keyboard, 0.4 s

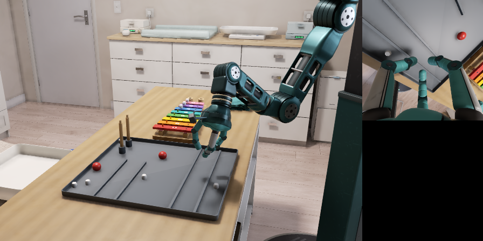R 75 491 1042, -27 95 15, 1 -16 99, 28, tips 0 -22 152, 19 11 152, -20 11 152. Base. Camera 1366, 0 35 93, 100 0 0

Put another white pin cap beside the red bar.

> d19 f31 s72 i1 q11 j2
